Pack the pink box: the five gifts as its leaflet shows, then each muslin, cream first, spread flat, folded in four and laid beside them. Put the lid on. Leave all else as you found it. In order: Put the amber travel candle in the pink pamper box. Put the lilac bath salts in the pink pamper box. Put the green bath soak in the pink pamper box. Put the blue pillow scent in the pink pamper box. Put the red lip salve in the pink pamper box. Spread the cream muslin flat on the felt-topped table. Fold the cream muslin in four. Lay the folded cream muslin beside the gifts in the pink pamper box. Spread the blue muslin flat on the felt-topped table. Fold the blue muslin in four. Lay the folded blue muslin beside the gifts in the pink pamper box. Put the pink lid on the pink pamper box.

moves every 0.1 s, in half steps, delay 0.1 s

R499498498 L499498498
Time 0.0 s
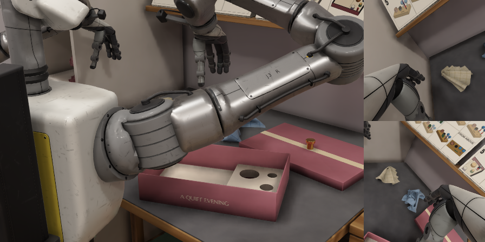C521 R514582546500600500542500591103t509490633i525612635m507613635r489613631e573552475 L438590619500600500458500409104t509510633i525388635m506387635r489387631e349580587

B500505495
B500516483
B501531466
B502545452
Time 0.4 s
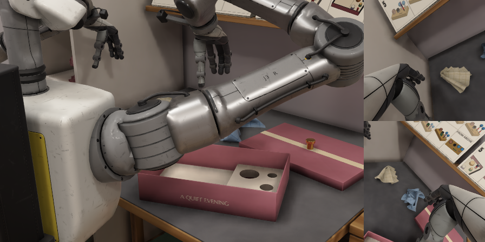C521 R514583544500600500545500589103t509490633i525612635m507613635r489613631e571552473 L441589620500600500455500410104t509510633i525388635m506387635r489387631e349580590

B503555442
B503559437
B503558438
B503551444
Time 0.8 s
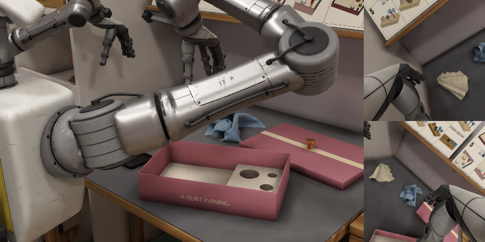C521 R507582540500600500559500581103t509490633i525612635m507613635r489613631e554552460 L448590626500600500441500419104t509510633i525388635m506387635r489387631e353580610

B502541455
B501527471
B500512488
hold
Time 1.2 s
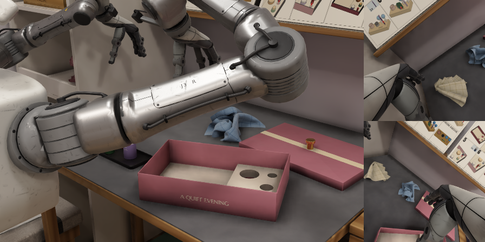C521 R503582537500600500568500573103t509490633i525612635m507613635r489613631e539552451 L454590630500600500432500426104t509510633i525388635m506387635r489387631e360580626

hold
hold
hold
hold
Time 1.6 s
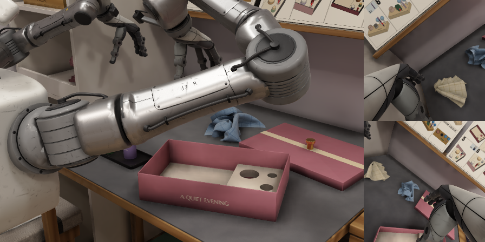C521 R504582536500600500568500573103t509490633i525612635m507613635r489613631e538552451 L455590629500600500432500426104t509510633i525388635m506387635r489387631e360580627

hold
hold
hold
hold
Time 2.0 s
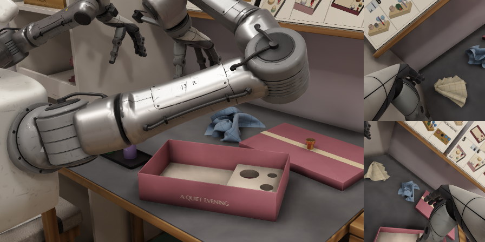C521 R504582537500600500568500573103t509490633i525612635m507613635r489613631e538552451 L455590629500600500432500426104t509510633i525388635m506387635r489387631e360580627

hold
Re502498501 Le502500499
R499500498
Re502496501 Le498496501
Re502494501 L499502498e498496501
R498498499e502490501 Le498494501
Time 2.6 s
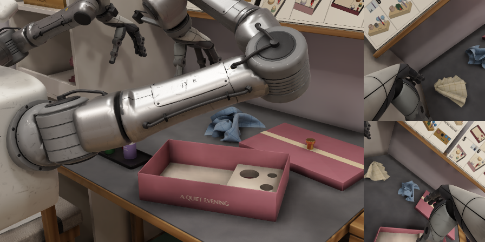C521 R504583537500600500568500573103t509490633i525612635m507613635r489613631e539551451 L455590629500600500432500426104t509510633i525388635m506387635r489387631e359580627

Re502492501 Le498494501
Re504490501 Le498492501
Re504488501 Le496492499
Re504488501 Le496492499
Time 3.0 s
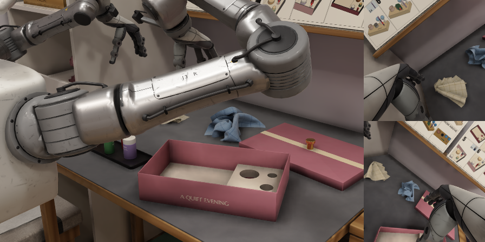C521 R504583537500600500568500573103t509490633i525612635m507613635r489613631e539548450 L455590629500600500432500426104t509510633i525388635m506387635r489387631e358578627

Re504488499 L498500499e496492499
Re504486499 Le496490499
Re504484501 Le496488499
Re504484501 Le496486499
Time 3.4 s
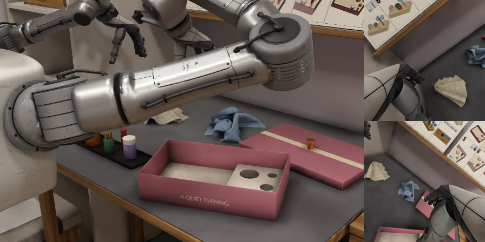C521 R504583537500600500568500573103t509490633i525612635m507613635r489613631e540545450 L455590629500600500432500426104t509510633i525388635m506387635r489387631e357575626

Re504484501 Le496486499
Re504484501 Le495486497
Re505482503 Le495486497
Re505480503 Le495484497
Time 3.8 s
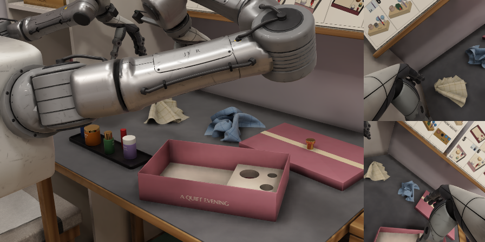C521 R504583537500600500568500573103t509490633i525612635m507613635r489613631e541541450 L455590629500600500432500426104t509510633i525388635m506387635r489387631e355572626

Re505480503 Le495484497
Re504482501 Le495484497
Re504484501 Le497486497
Re503484503 Le497486497
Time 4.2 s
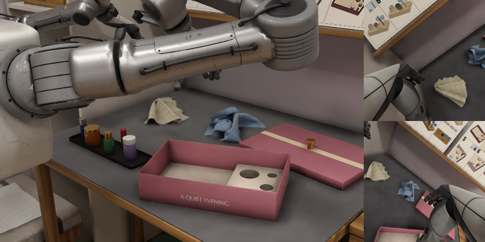C521 R504583537500600500568500573103t509490633i525612635m507613635r489613631e542536450 L455590629500600500432500426104t509510633i525388635m506387635r489387631e354568625

Re503484503 Le497486495
Re503482503 Le497484495
Re503482503 Le497482495
Re503484503 Le497484495
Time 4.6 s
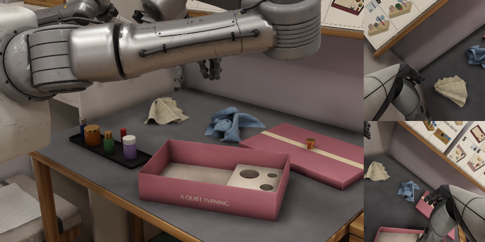C521 R504583537500600500568500573103t509490633i525612635m507613635r489613631e542532450 L455590629500600500432500426104t509510633i525388635m506387635r489387631e352565624

Re503484503 Le497484495
Re503484503 Le498484494
Re503484503 Le498484494
Re501486502 Le498484494
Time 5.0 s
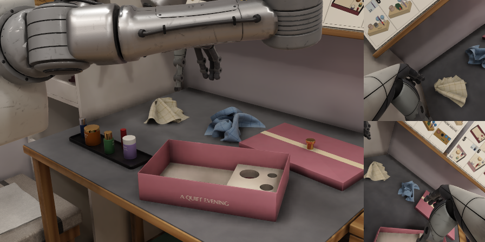C521 R504583537500600500568500573103t509490633i525612635m507613635r489613631e543529451 L455590629500600500432500426104t509510633i525388635m506387635r489387631e351561623

Re501488502 Le498484494
Re501488502 Le498486492
Re501484504 Le498484492
Re501484504 Le498482492
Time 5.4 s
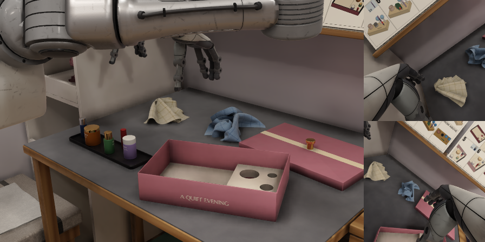C521 R504583537500600500568500574103t509490633i525612635m507613635r489613631e543525451 L455590629500600500432500426104t509510633i525388635m506387635r489387631e350557622

Re501486502 Le500482492
Re501486502 Le500482492
Re499486502 Le500482492
Re499486502 Le500482492
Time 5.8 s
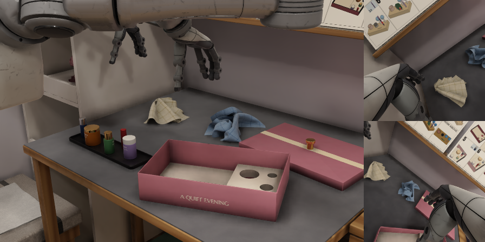C521 R504583537500600500568500574103t509490633i525612635m507613635r489613631e543522452 L455590629500600500432500426104t509510633i525388635m506387635r489387631e349553620

Re499486502 Le500482492
Re499486502 Le500484492
Re498486501 Le502484491
Re498486501 Le501482489
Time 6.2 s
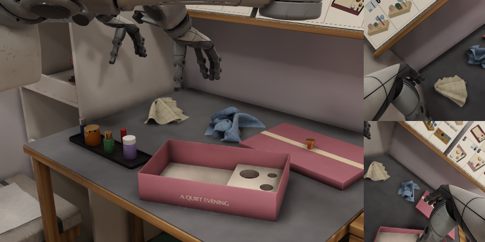C521 R504583537500600500568500573103t509490633i525612635m507613635r489613631e543519452 L455590629500600500432500426104t509510633i525388635m506387635r489387631e349549619

Re496486501 Le501480489
Re496486501 Le501478489
Re496484501 Le501480489
Re496486501 L499496498e502482491
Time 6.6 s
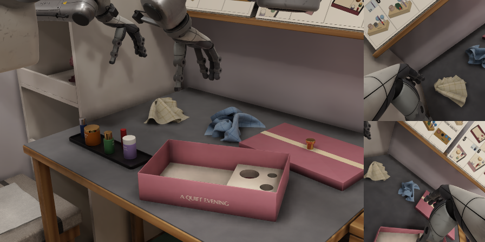C521 R504583537500600500568500574103t509490633i525612635m507613635r489613631e542515452 L455590629500600500432499426104t509510633i525388635m506387635r489387631e348545616

Re496488501 Le502486493
Re496490501 Le502486493
Re496490501 Le502488493
Re498492501 Le504488493
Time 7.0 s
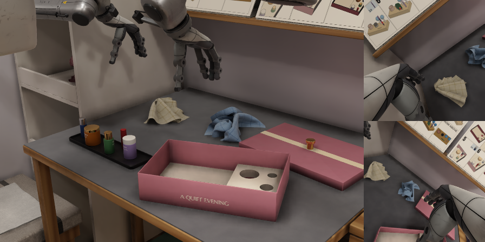C521 R504583537500600500568500574103t509490633i525612635m507613635r489613631e541513452 L455590629500600500432500426104t509510633i525388635m506387635r489387631e348541615

R499496498e498492501 Le503490495
Re498492501 Le503490495
hold
Re499494502 L498496499e503494497
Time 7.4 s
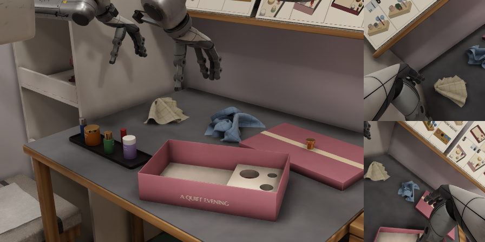C521 R504583537500600500568500573103t509490633i525612635m507613635r489613631e541511452 L455590629500600500432500426104t509510633i525388635m506387635r489387631e348539614

Le503494497
R498496499
hold
hold
